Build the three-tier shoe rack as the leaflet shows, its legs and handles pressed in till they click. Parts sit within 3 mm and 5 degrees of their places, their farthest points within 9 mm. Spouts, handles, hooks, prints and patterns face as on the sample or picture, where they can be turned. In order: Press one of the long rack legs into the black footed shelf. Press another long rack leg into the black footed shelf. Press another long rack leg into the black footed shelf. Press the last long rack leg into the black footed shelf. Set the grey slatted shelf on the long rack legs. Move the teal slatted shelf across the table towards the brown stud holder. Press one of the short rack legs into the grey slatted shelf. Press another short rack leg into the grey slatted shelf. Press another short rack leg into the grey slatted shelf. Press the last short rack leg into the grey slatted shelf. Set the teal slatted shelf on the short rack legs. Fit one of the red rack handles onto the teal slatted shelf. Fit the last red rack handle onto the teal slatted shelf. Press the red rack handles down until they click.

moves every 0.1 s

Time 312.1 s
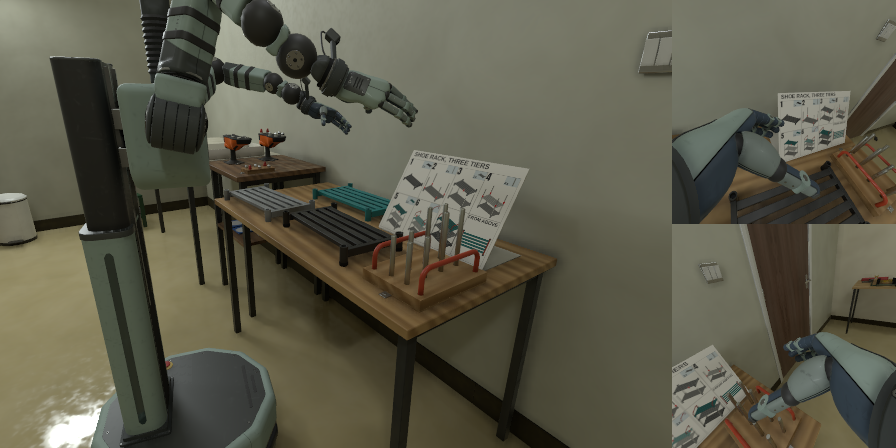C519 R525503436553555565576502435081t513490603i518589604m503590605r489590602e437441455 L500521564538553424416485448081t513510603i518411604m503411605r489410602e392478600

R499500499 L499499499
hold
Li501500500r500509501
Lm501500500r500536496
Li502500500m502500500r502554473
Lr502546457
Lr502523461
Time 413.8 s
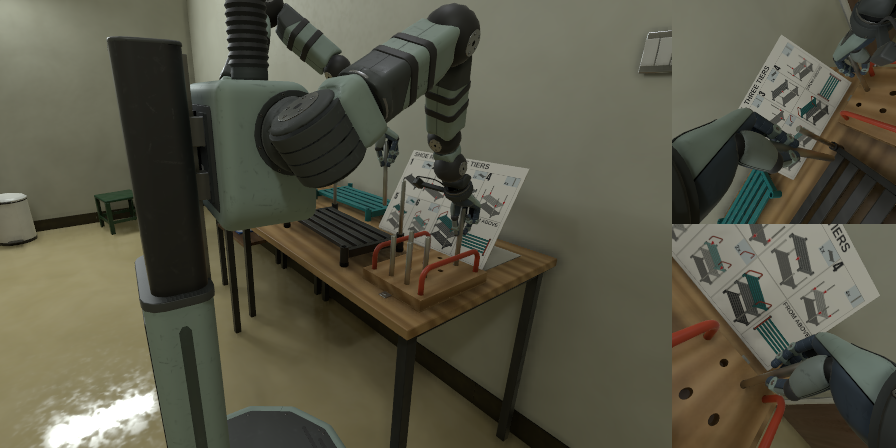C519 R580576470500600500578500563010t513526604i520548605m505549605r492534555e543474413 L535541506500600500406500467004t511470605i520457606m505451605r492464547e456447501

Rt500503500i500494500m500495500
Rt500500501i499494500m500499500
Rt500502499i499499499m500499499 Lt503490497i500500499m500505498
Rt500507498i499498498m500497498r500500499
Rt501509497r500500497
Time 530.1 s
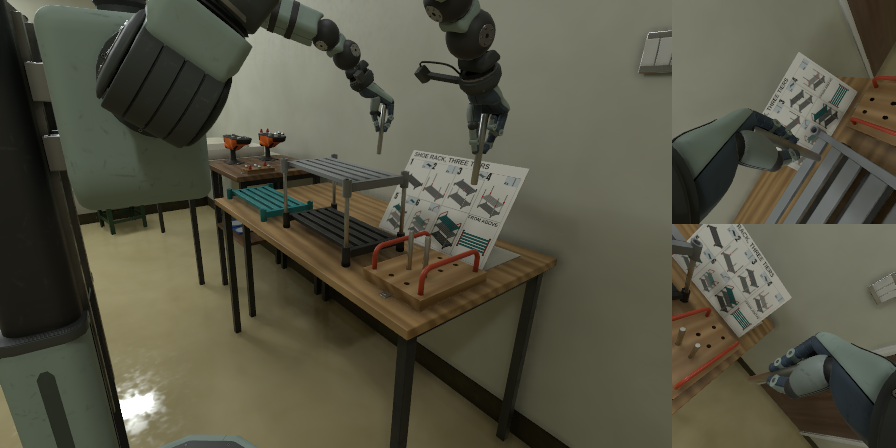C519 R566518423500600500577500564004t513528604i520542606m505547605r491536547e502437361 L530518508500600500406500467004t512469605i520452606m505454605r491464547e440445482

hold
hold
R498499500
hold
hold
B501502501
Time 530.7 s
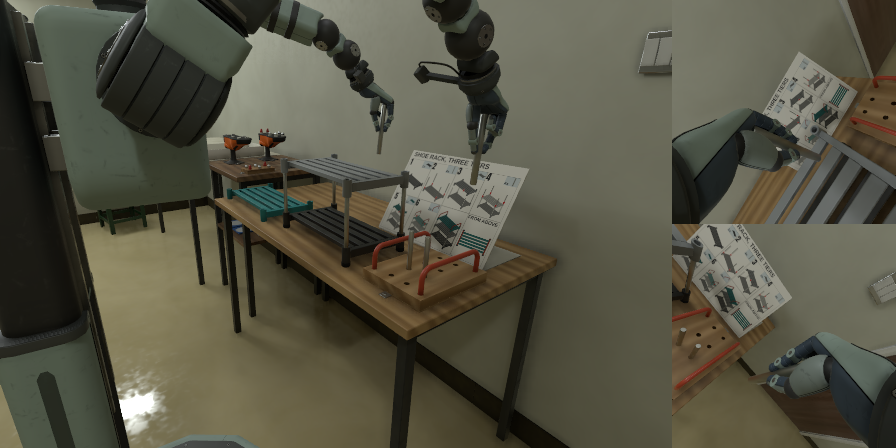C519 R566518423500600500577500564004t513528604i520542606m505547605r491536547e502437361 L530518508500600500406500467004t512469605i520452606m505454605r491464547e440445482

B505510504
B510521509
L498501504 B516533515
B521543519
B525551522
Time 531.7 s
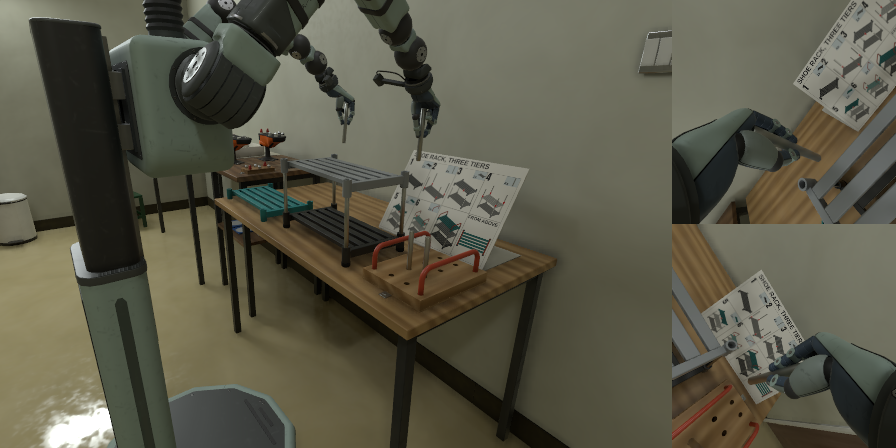C519 R553518494500600500567500574004t513528604i520543606m505547605r491536547e499437420 L505518573500600500411500454004t512469605i520452606m505454605r491464547e422445532

B519541518
B515530513
B509518509
hold
hold
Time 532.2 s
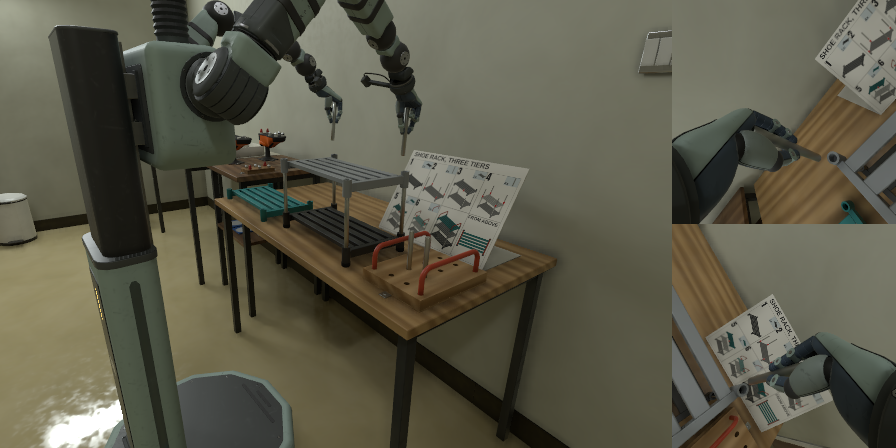C519 R548518512500600500565500576004t513528604i520543606m505547605r491536547e496437439 L498518589500600499413500451004t512469605i520452606m505454605r491464547e414445548

hold
Lt504489496m500502499
Rt502509497i499498498m499497499
hold
Rt502510497i499498498
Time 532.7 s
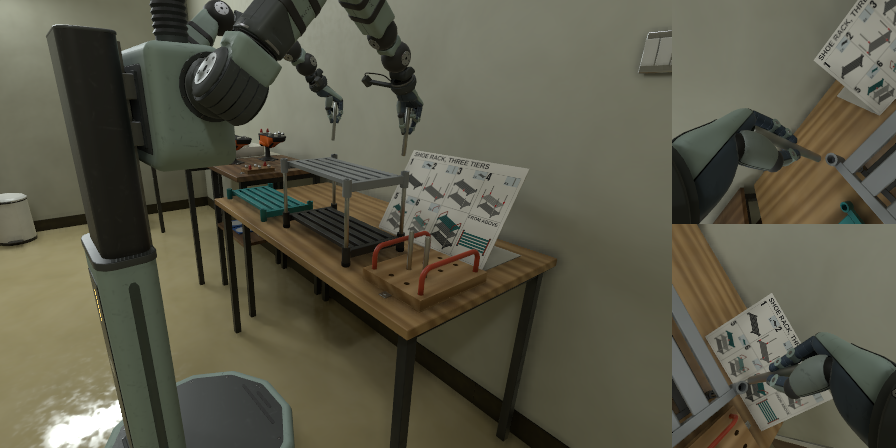C519 R548518511500600500565500576004t513528604i520542606m505547605r491536547e496437439 L498518588500600500413500451004t513469604i520452606m505454605r491464547e415445547

Rt501509498i499499499m500497499
hold
Ri500499499
R500501499 L499501499
R500505498 L500507499
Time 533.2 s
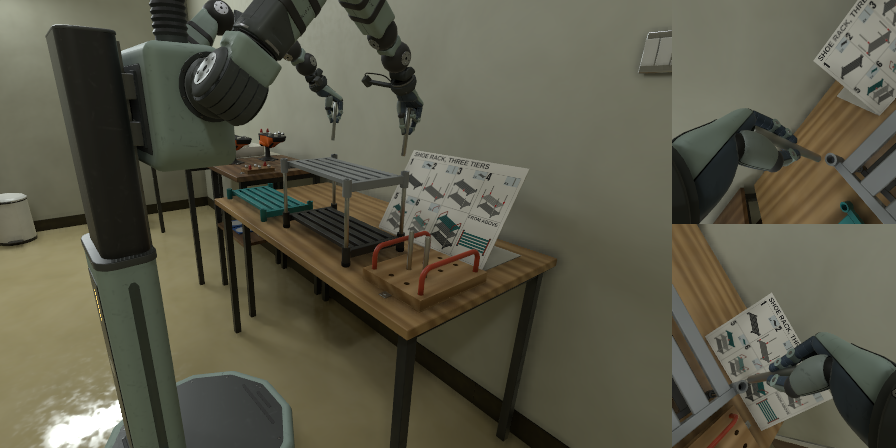C519 R549518511500600500565500576004t513528605i520542606m505548605r491536547e496437439 L498518588500600500413500451004t513469604i520452606m505454605r491464547e415445547

R501510496 L501513497
R502512495500501500500 L502514496
R502511496 L502512496
L501507498
R499501498
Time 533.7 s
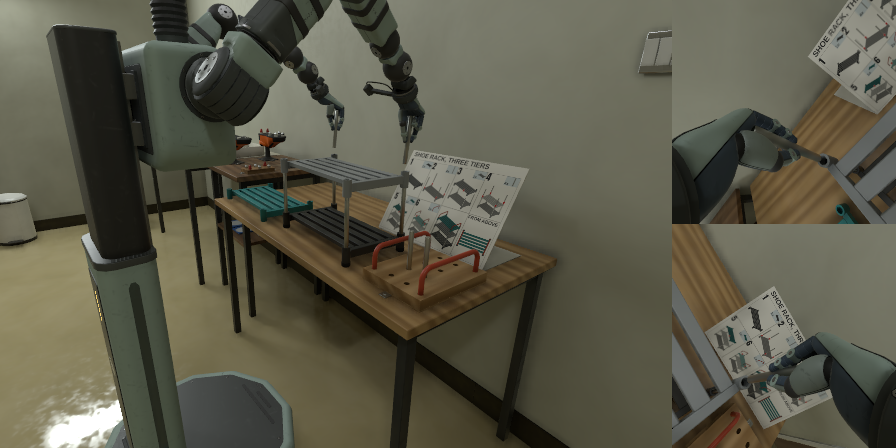C519 R550523509500600500566500576004t513528605i520542605m505548605r491536547e498439440 L499524587500600500413500451004t513469604i520452606m505454605r491464547e416448549

hold
R499499499
hold
Lt502489496
hold
hold
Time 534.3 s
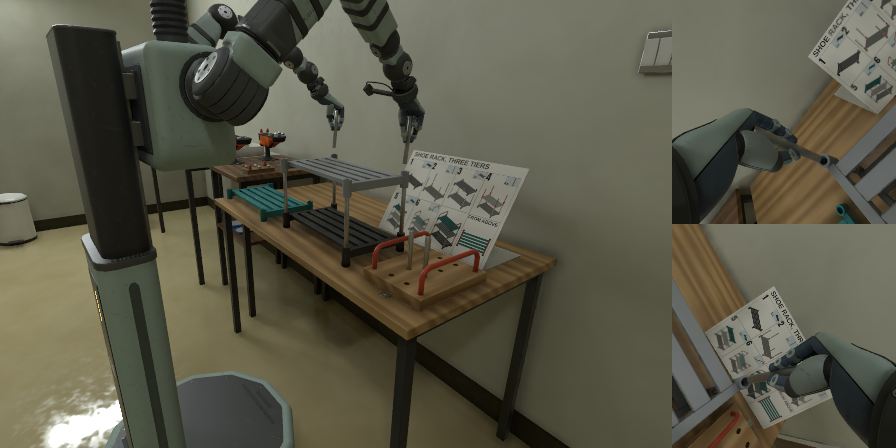C519 R550523509500600500566500576004t513528605i520542606m505548605r491536547e498439440 L499524587500600500413500451004t513469604i520452606m505454605r491464547e417448549

R499503499 L499504499
R500508499 L499508500
R501511499 L499511501
R501511499 L499511501
R500510499 L499510500
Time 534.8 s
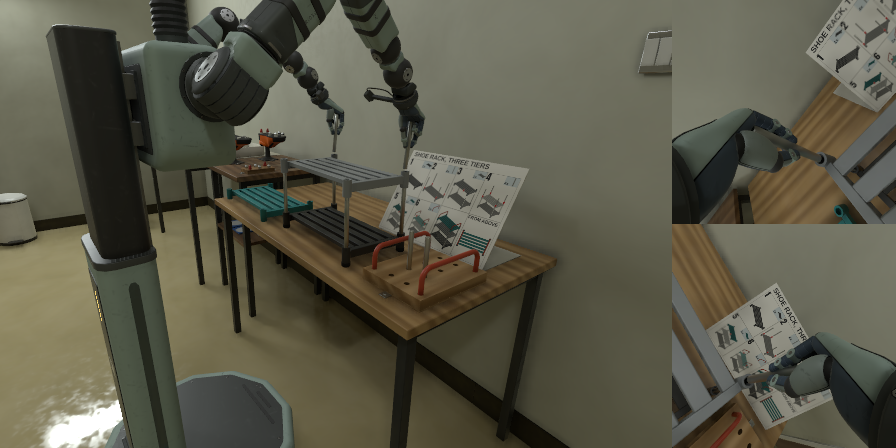C519 R550527509500600500566500576004t513528605i520542605m505548605r491536547e500441441 L499529588500600500413500451004t512469604i520452606m505454605r491464547e417450550

R499510499 L498510499
R499509501 L497510499
R499509502 L496509499
R499505502 L496505499
L498501500
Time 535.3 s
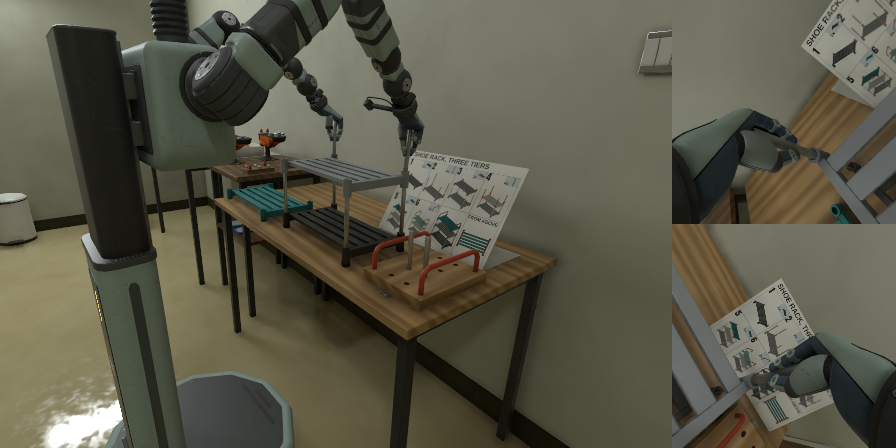C519 R550532510500600500566500576004t513528605i520542605m505548605r491536547e501443443 L498533588500600500413500451004t512470604i520452606m505454605r491464547e418451551

hold
R499499499
hold
L499502499
L499506499
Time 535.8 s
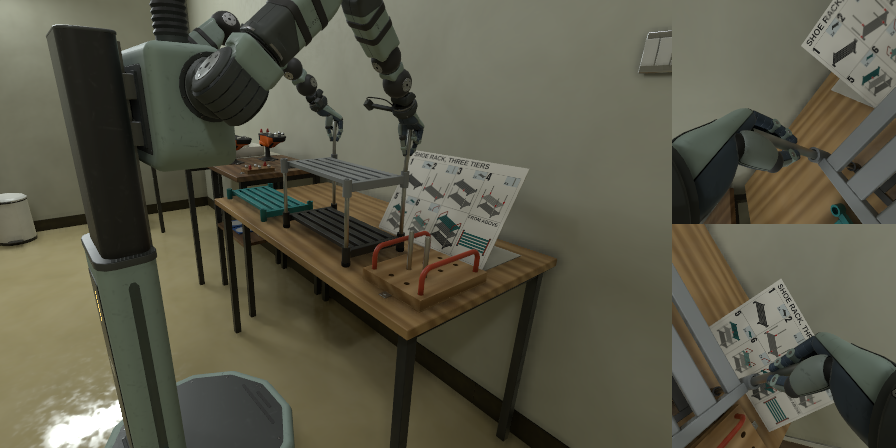C519 R550532510500600500566500576004t513528605i520542606m505548605r491536547e501443443 L498534588500600500413500451004t512470604i520452606m505454605r491464547e418452551

L499511499
L499514499
L498520499
L498522499
L498522499t502487496i499505498m500503499
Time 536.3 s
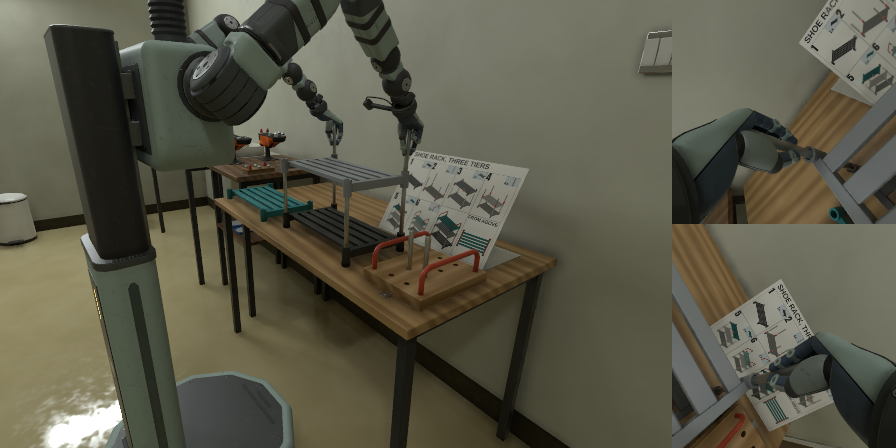C519 R550532510500600501566500576004t513529605i520542606m505548605r491536547e501443443 L499537588502600501413502451004t511471604i520454605m505455604r491464547e419454552

L497524499499501502500
L497524499
hold
Rt501510496i499498498m500496498
hold
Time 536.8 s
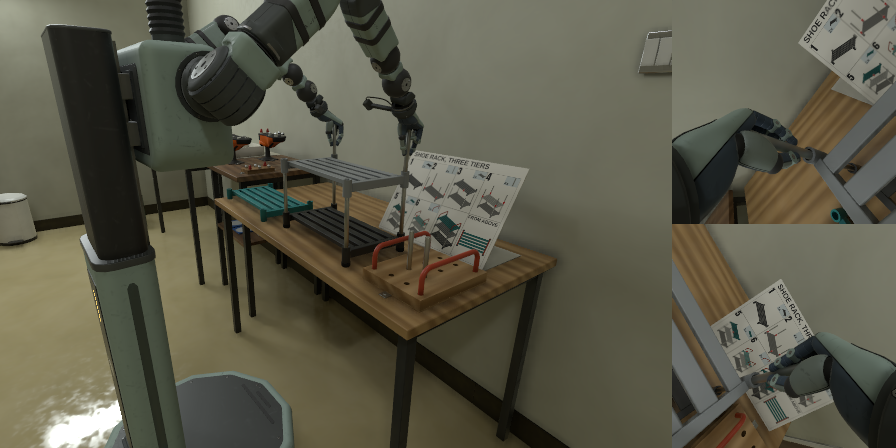C519 R550532510500600501565500576004t513529604i520542606m505548605r491536547e502444443 L499538588502600502413502451004t511472605i520455604m505456603r491464547e420455552

Rm500495498
R501503502 L496519499
R501507502t502511497i499499499 L496515499
R500512502 L496508499
R500515500 L496501499
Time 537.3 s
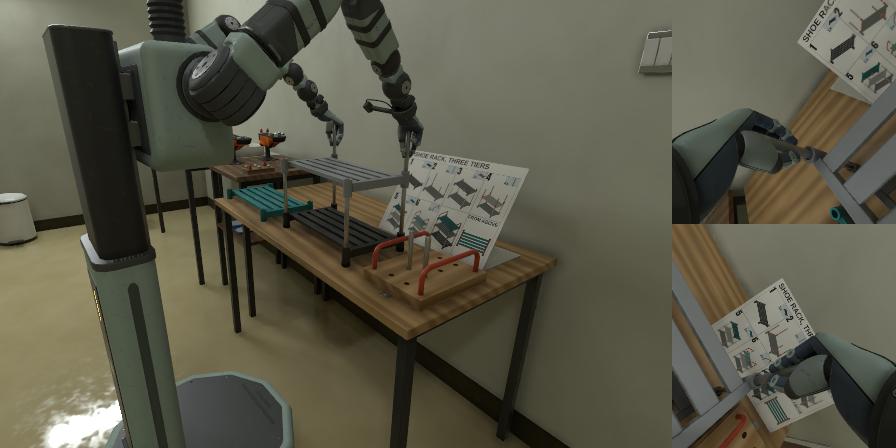C519 R550534510500600501565500576003t513528604i519541605m505546605r491536547e502445444 L499538588500600501412501452004t511471605i520454605m505455604r491464547e420454552

R500520499i500500499 L497497499
R501519497t499512496i501502500r500501499 L497494499
R500520496t498511497i500500499 L498494499t502488496i498506498m500504498
R499521495t497513496i500498499m500496499 Li498508497m500505497
R499521495m500497499
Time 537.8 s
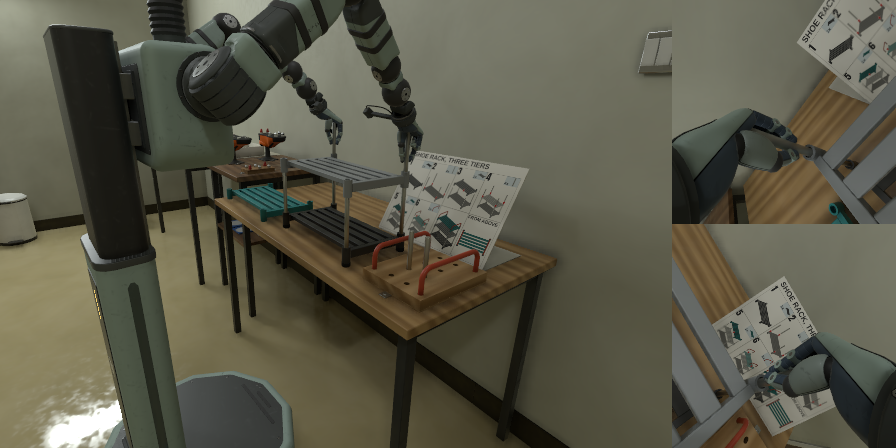C519 R550537511500600502566498575000t518528605i518538604m505544604r491537546e504447445 L498536588499600500412499452004t511469604i521451606m505454605r491464547e420453551

Rm500497499 Lt502490497i498510497
R498521495498500500500
Rt496514496
R498520494 Lt501492497i498507497m500504498
R498517494 L501500500t500497499i499502499m500501499
R498513494i499499499 L500502500t500501500i500499500m500499500
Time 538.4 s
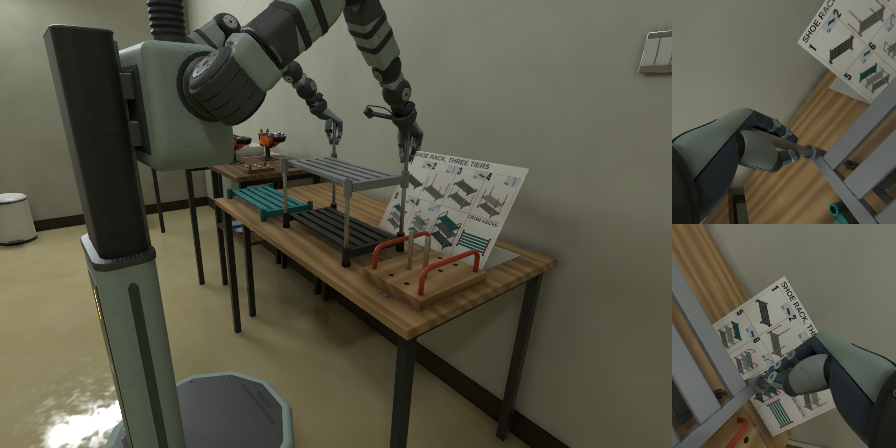C519 R551537511500600502565499576000t518528605i519537604m505543604r491537546e504447445 L498537588500600500412500452004t511470604i521451606m505454604r491464547e419453552

R498507495m500497499 L500502500
R499501495 Li500499500m500498500
R499497496i500498499 Lt500501500i500499500
R499494496i500497499 Lt500502499i500497499m500496500
R499494497t496514496 Lt500506500i500493500m500493501r500501502
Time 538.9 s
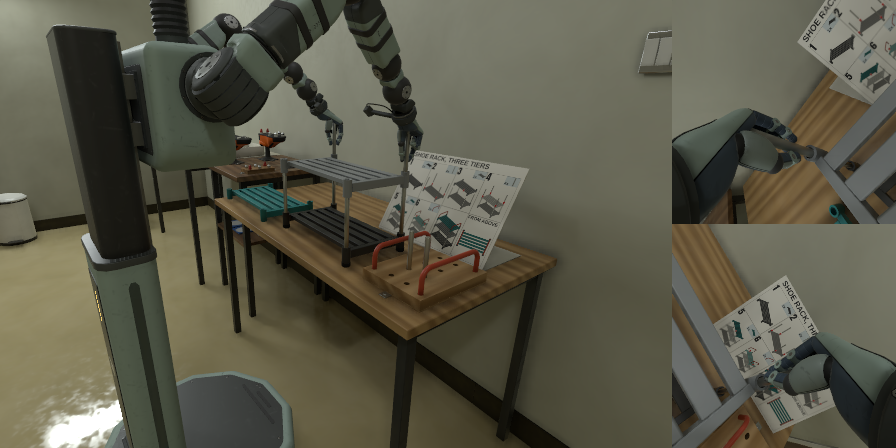C519 R550536511499600500565501576000t518530605i519538604m505544605r491537546e502445444 L498537588500600500412500452009t511472605i521450606m505452604r491464547e419453552

Lt501510499i499491500m500490501r500501504
Rm499495498 Li499492500m500491501r500501504
Rm499494497 Lt501505500r501501505
Rt496513495i498495498 Lm500497500r501501504
L499500498r501501504
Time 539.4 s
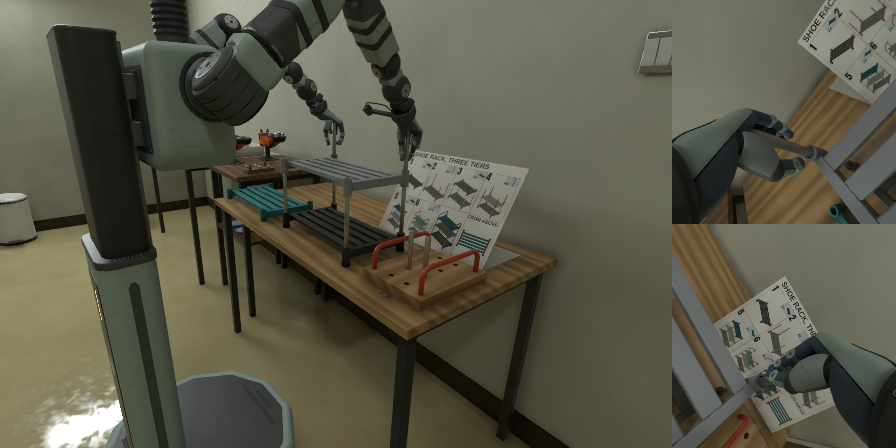C519 R550536511499600500565500576000t518531605i520539605m505545605r491537546e502445444 L498537588500600500412500452029t512482604i520440605m505441605r492466553e419453552

R501500497t496508497i499500500m500498498r500499502 L499495498
R501502497t495498499i502512502m501507500r501498505 L499489498
R501502497t495490500i502518501m500514500 L499483499i500501500
Rt494488500i501518501m500514500r501498506 L500479499
Rt494488499i500516499r500499505 L500476499
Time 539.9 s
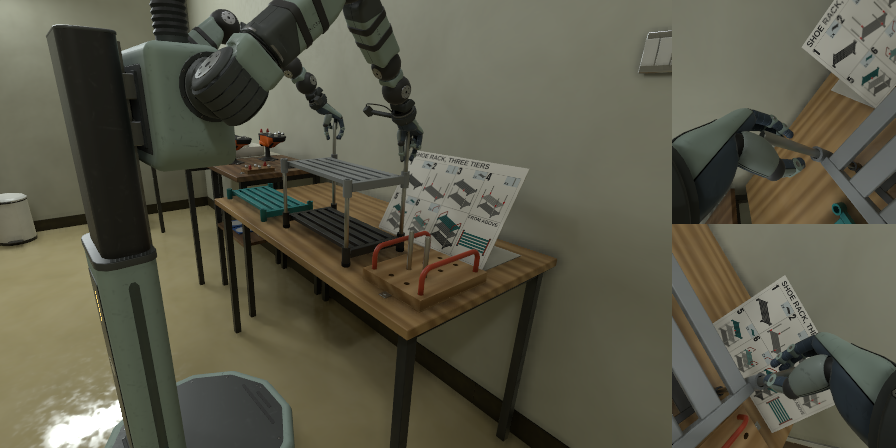C519 R550536510500600500566500576018t515523605i521553607m505556605r492534552e502445444 L498531588500600500413500452029t512482604i520440605m505441605r492466555e417450550

Rt497493499i499507499m500504500 L500474498
R499490499t499498500 L500473498
R499477499t500501500 L499474499
R499465500 L499476499
R499457500 L498477499
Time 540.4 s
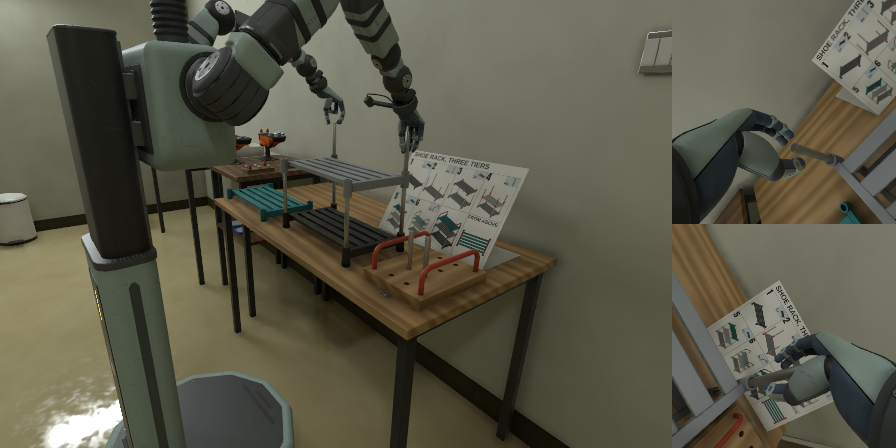C519 R550528510500600500566500575029t512518604i520560606m505560605r492534555e500441442 L498518588500600500413500452029t512482604i520441605m505441605r492466555e415445547

R499457499 L499480499
R499460499 L499482499
R499467500 L500485499
R500473500 L500487499
R500484499 L499492499
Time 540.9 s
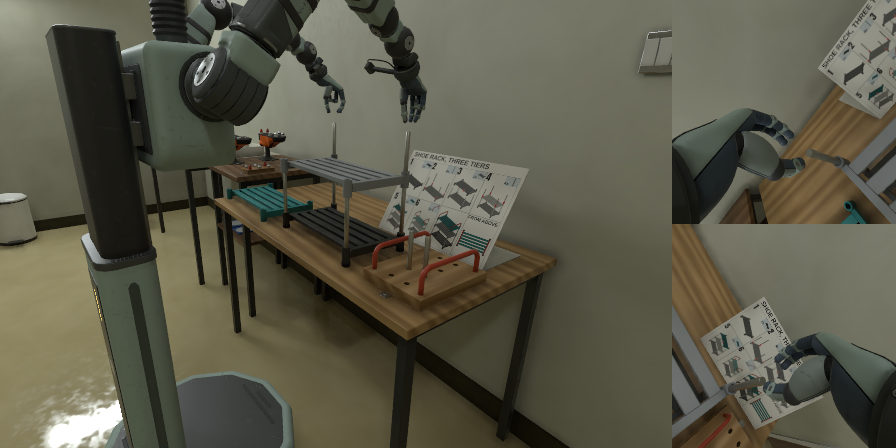C519 R550509510500600500565500576028t512519604i520560606m505560605r492534555e493435438 L498509588500600500412500452029t512482604i520441605m505441605r492466555e414442544

hold
hold
hold
B500498499
B499489495
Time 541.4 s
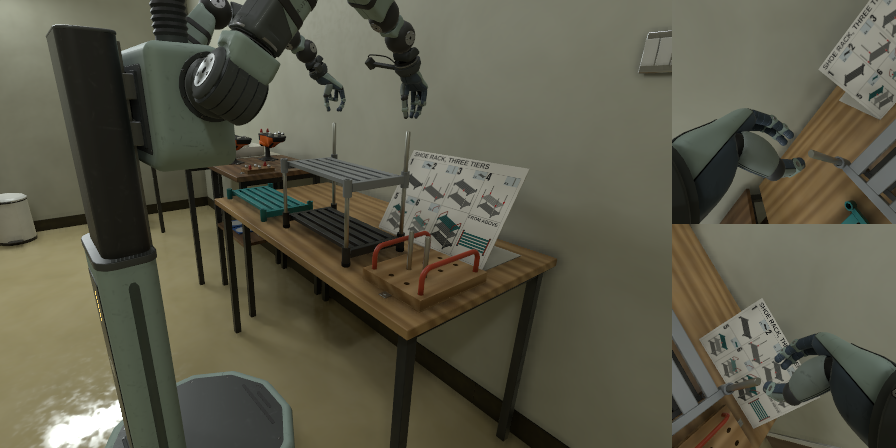C519 R550507510500600500566500575028t512519604i520560606m505560605r492534555e493434437 L499508587500600500412500452029t512482604i520441605m505441605r492466555e414442544

B497476490
B494464485
B493454480
B492445476
B491441474
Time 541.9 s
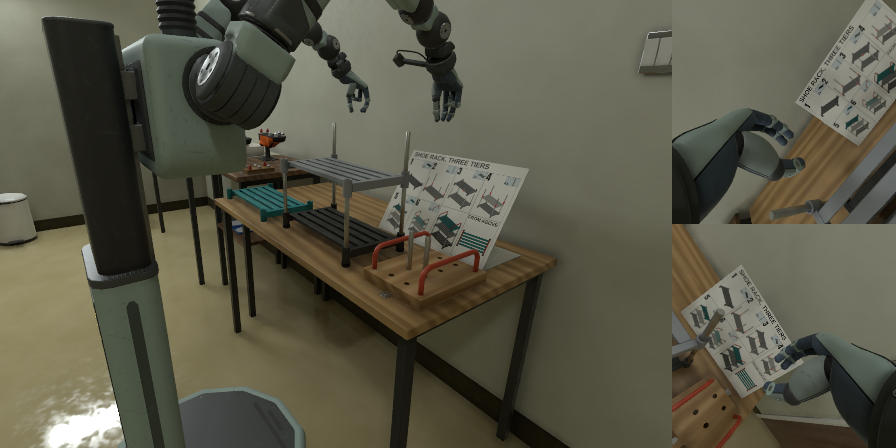C519 R567507479500600500571500571028t512519604i520560606m505560605r492534555e503434414 L520508560500600500409500458029t512482604i520441605m505441605r492466555e430441525

B491440474
B491442474
B492447477
B493454480
B495464484
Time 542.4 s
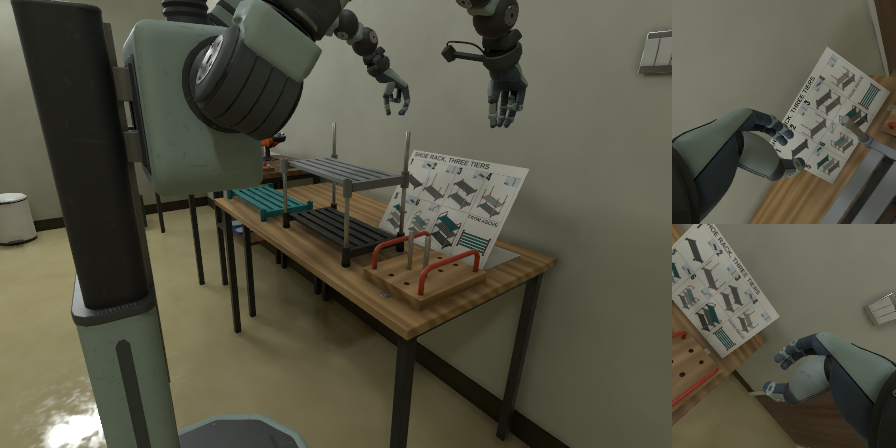C519 R583507440500600501576500564028t512519604i520560606m505560605r492534555e514434380 L544508524500600500406500466029t512482604i520441605m505441605r492466555e452442497

B496477489
B498490495
hold
hold
hold
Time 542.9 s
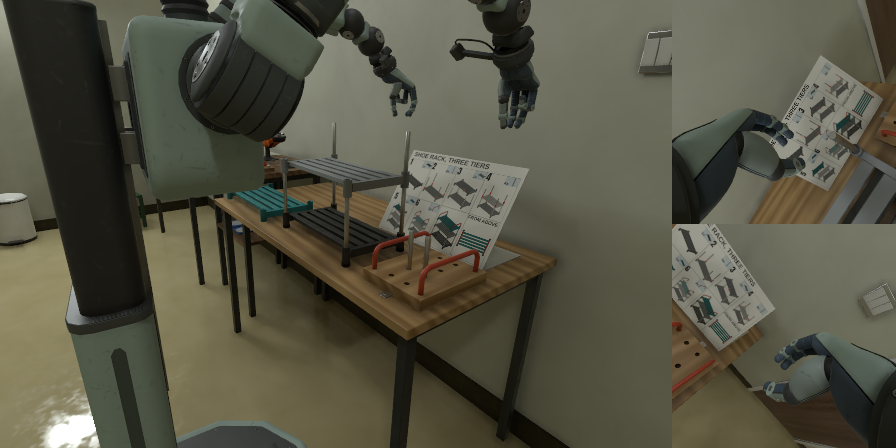C519 R584507436500600500577500563028t512519604i520560606m505560605r492534555e516434373 L546508521500600499406500467029t512482604i520441605m505441605r492466555e456442492

hold
hold
hold
hold
hold
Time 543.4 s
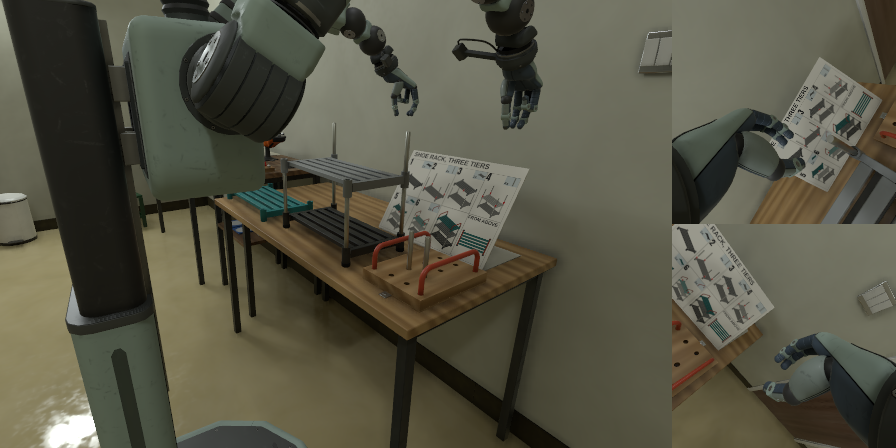C519 R585507434500600500577500563028t512519604i520560606m505560605r492534555e516434372 L547508520500600500406500467029t512482604i520441605m505441605r492466555e456442491

R497506497 L499500489
R496513491 L500500475
R495519486 L500499461
R495522484 L501501453
R493527482 L501510452
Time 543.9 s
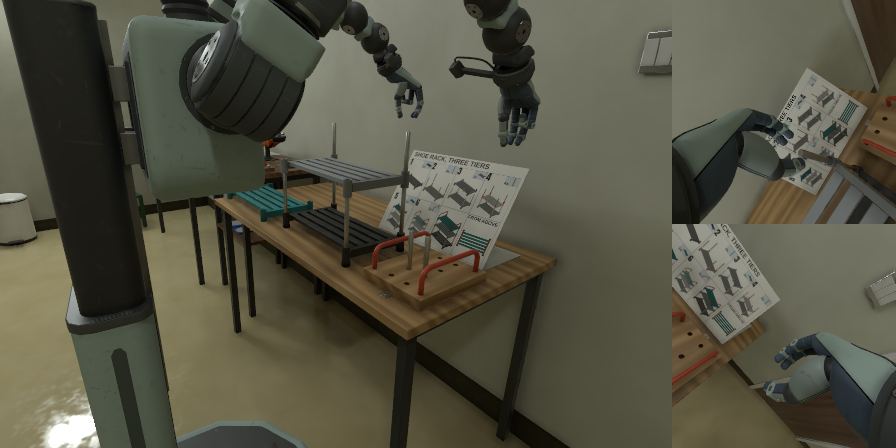C519 R583516429500600500577500563028t512519604i520560606m505560605r492534555e517435370 L547509503500600500406500467029t512482604i520441605m505441605r492466555e455438486

R493531481 L501521455
R493532481 L500532462
R493531482 L500540469
R492532482 L500543471
R492532481 L500543472500499500500
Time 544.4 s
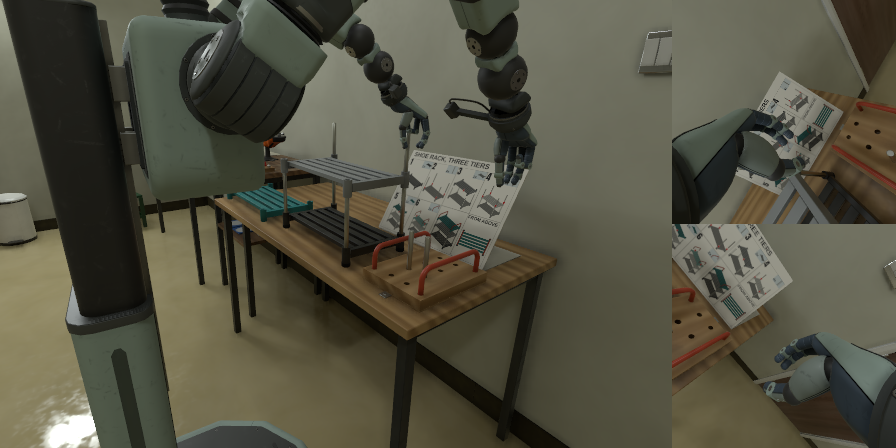C519 R579534419500600500577500563028t512519604i520560606m505560605r492534555e522438366 L548528484500600500406500467029t512482604i520441605m505441605r492466555e463440480

R492531481 L499544471
R492529482 L499544472
R493527483 L500542473
R493526485 L500541474
R494522487 L499536477
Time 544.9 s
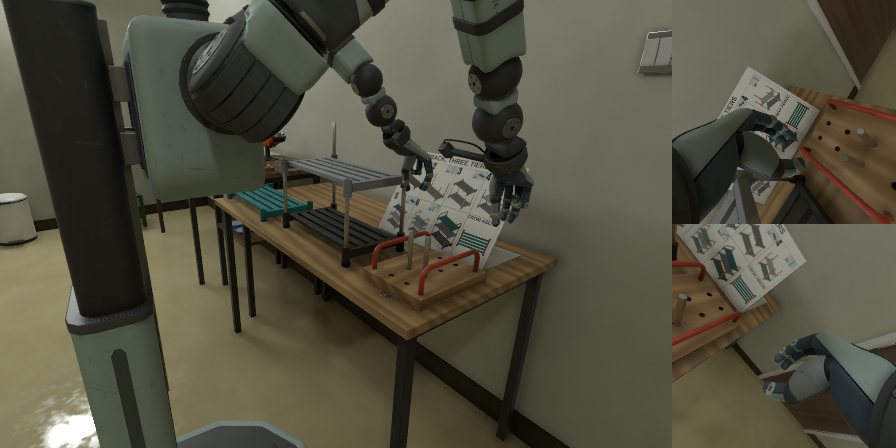C519 R576549410500600500577500563028t512519604i520560606m505560605r492534555e529444363 L548551470500600500406500466029t512482604i520441605m505441605r492466555e477450474

R495518489 L499530480
R495516490 L499525483
R496513492 L499520488
R497507496 L499511493
hold
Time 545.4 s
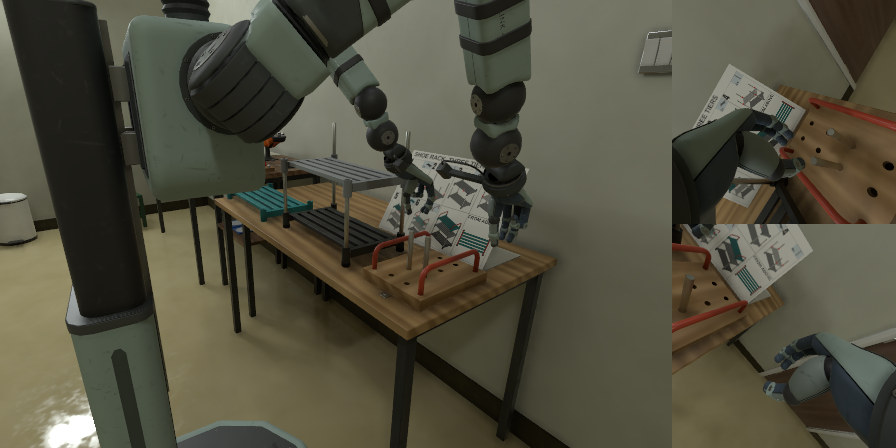C519 R575556406500600500577500563028t512519604i520560606m505560605r492534555e532449361 L549561463500600501406500466029t512482604i520441605m505441605r492466555e484458470

R498499500
hold
hold
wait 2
L496513501499500500500
L493526502
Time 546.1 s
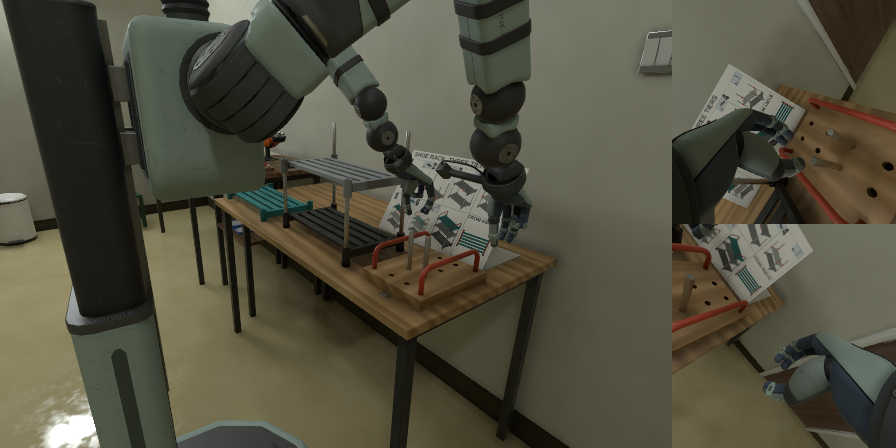C519 R575556406500600500577500563028t512519604i520560606m505560605r492534555e532449361 L548563463500600500406500466029t512482604i520441605m505441605r492466555e484460470

L494537502
L496541501500499500500t500498500i500502500m500502500e514535504
L497541500t500495500i500505500m500505500
L498535501i500505500
L498527500t500495500i500505500m500505500
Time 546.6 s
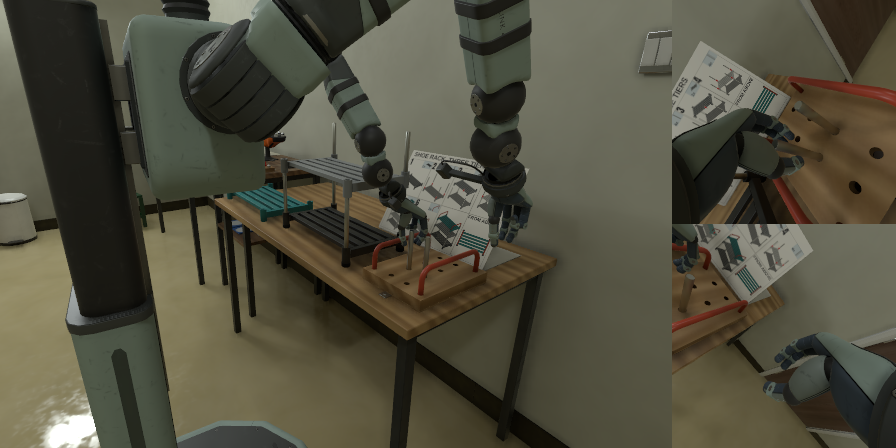C519 R575556406500600500577500563028t512519604i520560606m505560605r492534555e532449361 L547584464499600500406499466021t512478604i520445605m505444605r492466555e490475471

L498520500t500496500i500506500m500505500
L499510500t500496500i500506500m500505500
Lt500496500i500506500m500505500
Lt500496500i500506500m500505500
Lt500495500i500506500m500505500
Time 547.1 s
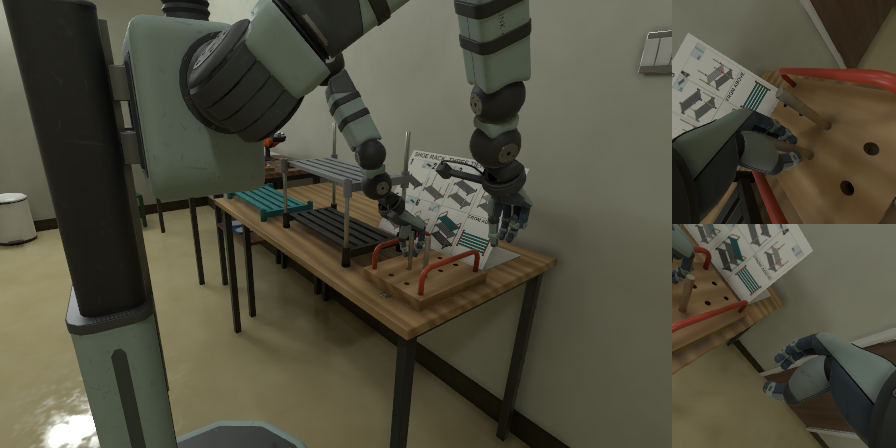C519 R575556406500600500577500563028t512519604i520560606m505560605r492534555e532449361 L547589464500600500406500466009t512473605i521452606m505451605r492466555e492480471

Lt501500500i499504500m500505500
Lt500497499i499503499m500501499
Lt501492498i498504498m500502498r500500499
Lt501487496i499505498m499503498r500500497
Lt502486496i499506498m499505498
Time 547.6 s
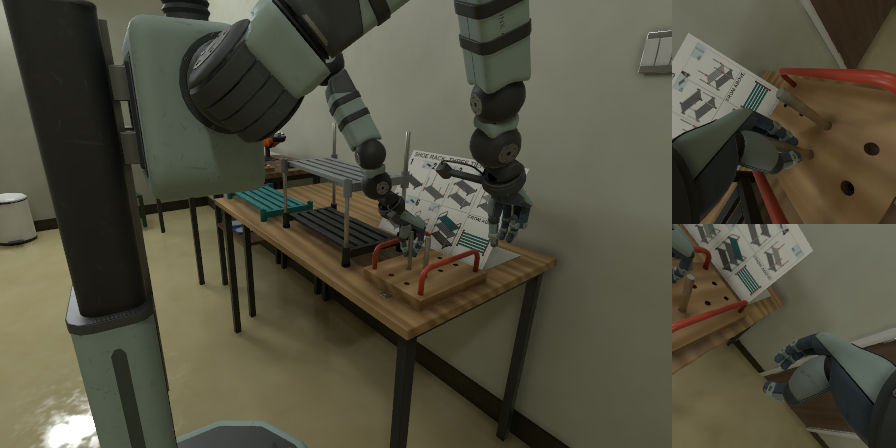C519 R575556406500600500577500563028t512519604i520560606m505560605r492534555e532449361 L547589464500600500406500466006t512472605i520454606m505453605r492466554e492480471

Lm499506498
Li498507497m500507497r500500498
Lt501489496r500500498
L498498500r500500498
L498487500r500500498
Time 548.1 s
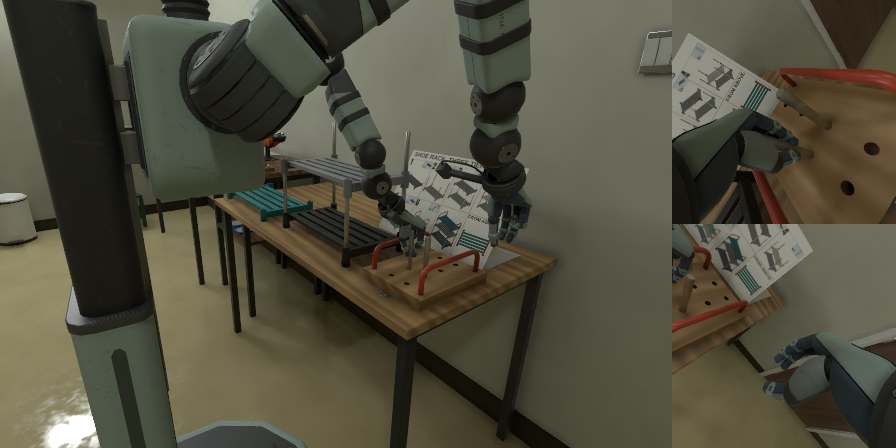C519 R575556406500600500577500563028t512519604i520560606m505560605r492534555e532449361 L547589464500600500406500466004t513471604i521455606m505453606r492466551e491480471

L499474501
L499461501r500500498
R498499502 L498452500
R494500512 L498446501
R488502523 L496444504r499499499
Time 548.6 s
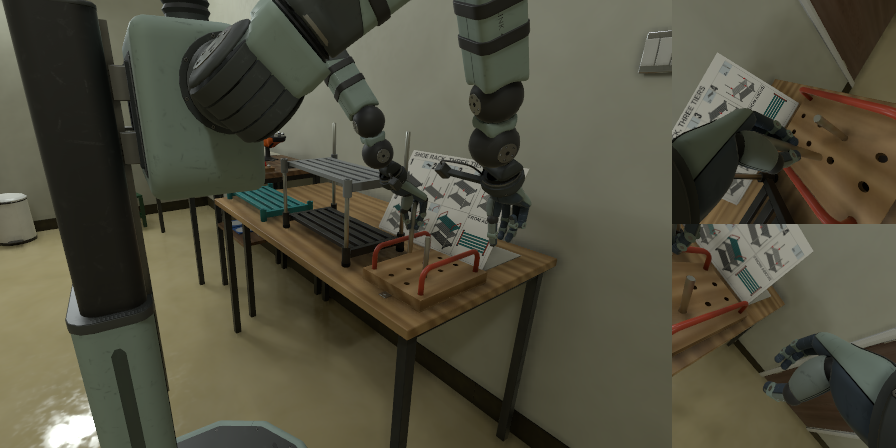C519 R574557408500600500577500563028t512519604i520560606m505560605r492534555e532449363 L547568464500600500406500466004t513471604i521455605m505453605r492466549e486463471

R482504536 L493445508
R479505544 L490447513
R477505549499499500500 L487448517
R477505549 L486449519r500499499
R478505547 L485450519500501500500
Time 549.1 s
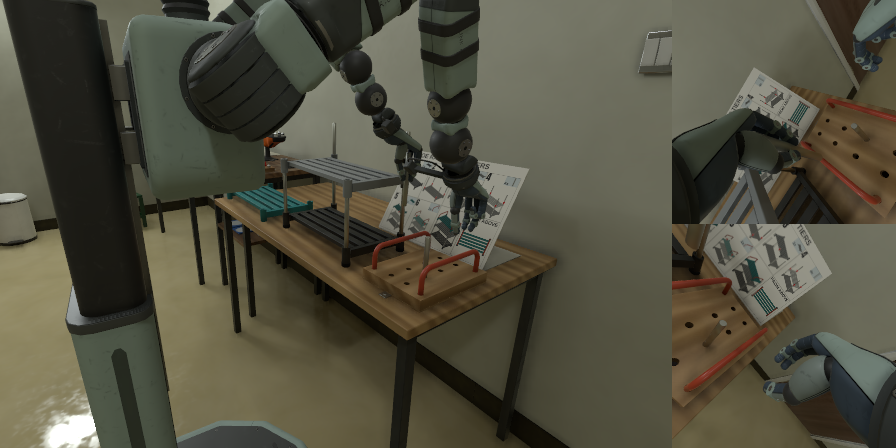C519 R564559431500600499577501564028t512519604i520560606m505560605r492534555e529451383 L542540471500600499406500465004t513471604i521455605m505453605r491465548e469443475

R478506545 L484451521
R481505539 L481455525
R484504533 L478460530
R488502526 L474470536
R490501520 L471480540e462497524
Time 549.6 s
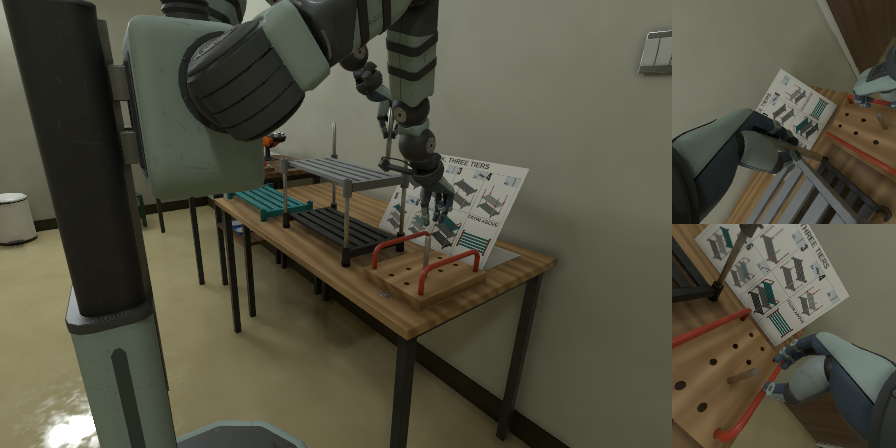C519 R555562451500600499577501564028t512519604i520560606m505560605r492534555e523455399 L531518486500600499406500466004t513471604i521455605m505453605r491464547e447432483

R495500511 L471489539e467502524
L473496536e472504521
R500500498 L477499530e478505517
L482499522e483505512
L490499513e491504507
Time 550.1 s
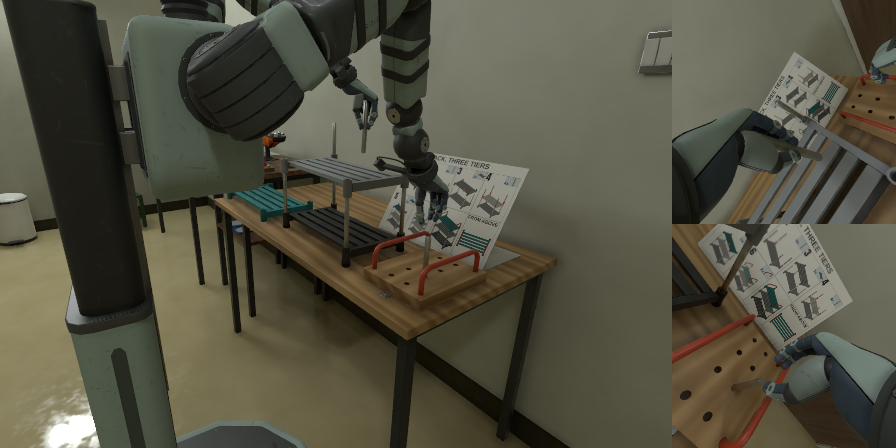C519 R554563454500600499577501564028t512519604i520560606m505560605r492534555e522456401 L518516504500600499406500466004t513471604i521455605m505453605r491464547e432433493

hold
L500499499
hold
Lt500489497i498506498
hold
